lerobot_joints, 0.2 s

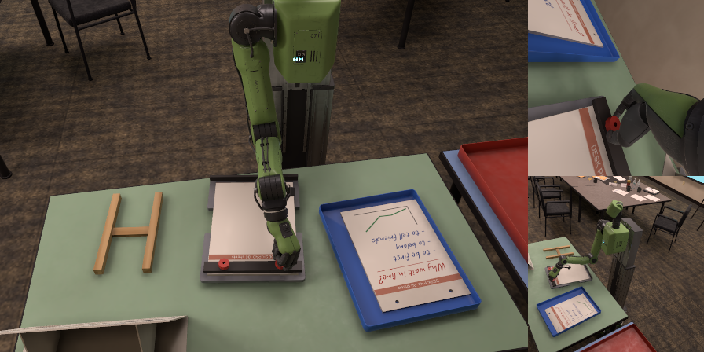R joints 13 -9 93 -69 -40, 559 -95 63, 13 -25 -96, 83 56 -3, 14, tips 15 27 124, 17 68 125, 6 44 74, -10 40 66. Torso joints 724. Base. Camera 1312 -161 1170, -70 2 -71, 4 100 -1
{"j1.pos": 13.2, "j2.pos": -8.6, "j3.pos": 93.0, "j4.pos": -69.1, "j5.pos": -40.5, "grip.pos": 14, "thumb_x.pos": 15.4, "thumb_y.pos": 26.9, "thumb_z.pos": 124.1, "index_x.pos": 16.5, "index_y.pos": 67.8, "index_z.pos": 125.3, "middle_x.pos": 6.5, "middle_y.pos": 43.7, "middle_z.pos": 73.7, "ring_x.pos": -9.9, "ring_y.pos": 40.3, "ring_z.pos": 66.1, "t1.pos": 723.8, "forward.pos": 0.0, "left.pos": 0.0, "turn_left.pos": 0.0}

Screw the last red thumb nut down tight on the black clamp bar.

{"j1.pos": 13.2, "j2.pos": -8.5, "j3.pos": 92.9, "j4.pos": -69.0, "j5.pos": -39.8, "grip.pos": 0, "thumb_x.pos": 21.9, "thumb_y.pos": 74.4, "thumb_z.pos": 97.0, "index_x.pos": 24.7, "index_y.pos": 20.5, "index_z.pos": 95.9, "middle_x.pos": 6.5, "middle_y.pos": 43.7, "middle_z.pos": 71.3, "ring_x.pos": -9.9, "ring_y.pos": 40.3, "ring_z.pos": 63.2, "t1.pos": 723.8, "forward.pos": 0.2, "left.pos": 0.0, "turn_left.pos": 0.0}
